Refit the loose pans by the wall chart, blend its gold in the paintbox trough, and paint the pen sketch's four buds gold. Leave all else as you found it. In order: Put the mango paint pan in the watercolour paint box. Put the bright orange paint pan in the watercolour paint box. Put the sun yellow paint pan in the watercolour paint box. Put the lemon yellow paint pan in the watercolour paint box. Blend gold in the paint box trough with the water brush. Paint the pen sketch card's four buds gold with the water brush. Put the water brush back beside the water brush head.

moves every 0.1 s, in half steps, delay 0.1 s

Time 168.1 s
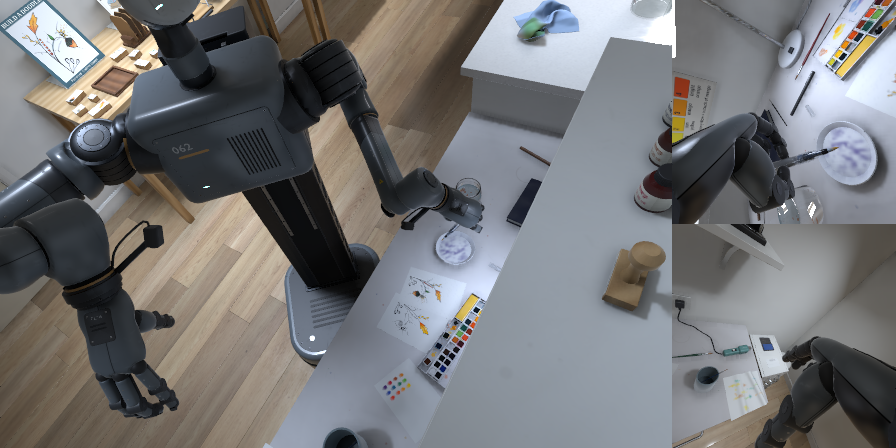C555 R411634289500600500517500401096t517487622i529606623m506607625r482607621e321610326 L534735394513587547415486550001t517467608i525443609m506456569r487459562e472670464

hold
L513496520496486498500e499494506
L526492540494470494500e505488511
L533490548493462493500e501490509
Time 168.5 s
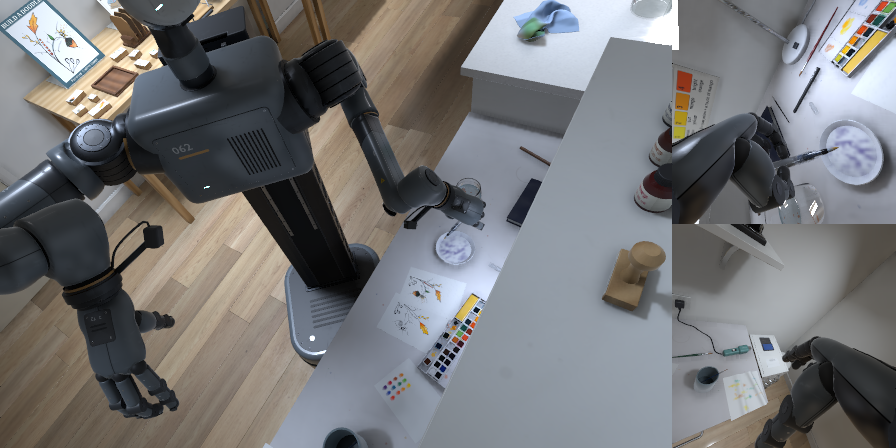C555 R411634289500600500517500401096t517487622i529606623m506607625r482607621e321610326 L537734398510588546409489541001t517467608i525443609m506456569r487459562e472669466

L533490548493462493500e492496503
L533490548493464493500e502492506
L533490548495464492500e507492507
L532488546495464492500e499500498
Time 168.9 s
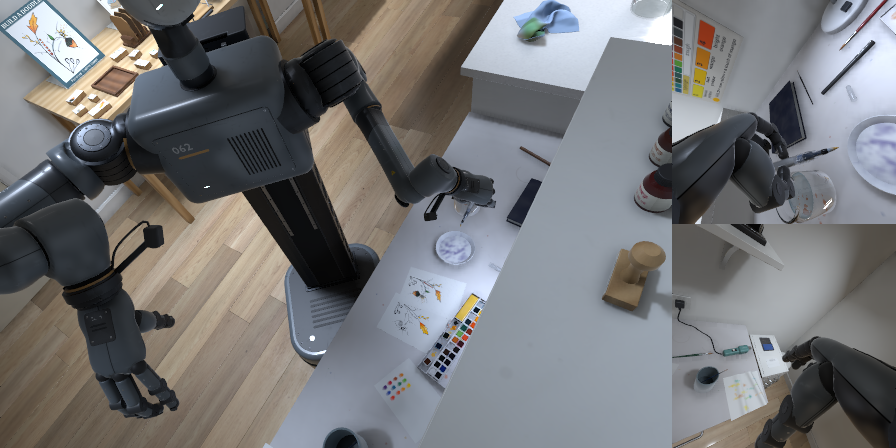C555 R411634289500600500517500401096t517487622i529606623m506607625r482607621e321610326 L544732409503590543401496515001t517467608i525443609m506456569r487459562e472667467

L532490546493464493500e499502498
L532490546493464493500e508498502
L533490548496464493500e510498501
L532490546496464493500e501506494
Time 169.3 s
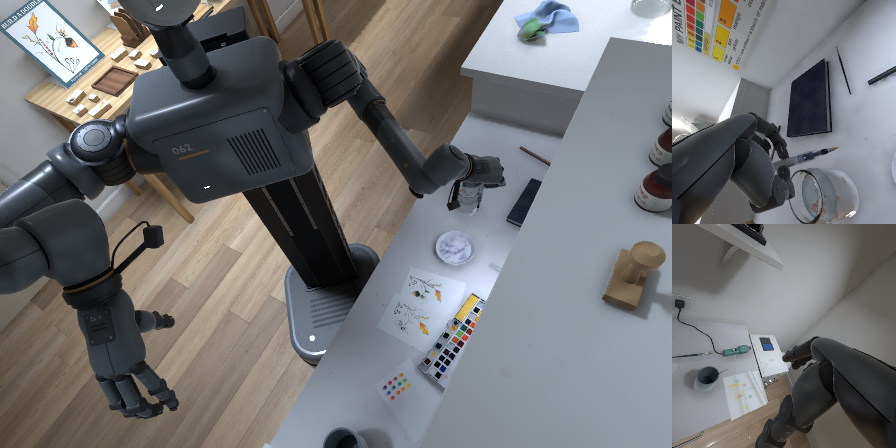C555 R411634289500600500517500401096t517487622i529606623m506607625r482607621e321610326 L551730419496592538401501487001t517467608i525443609m506456569r487459562e473667467

L532490546493464493500e496512490
L529494545493464493500
L526498545495464492500
L522506545495464492500
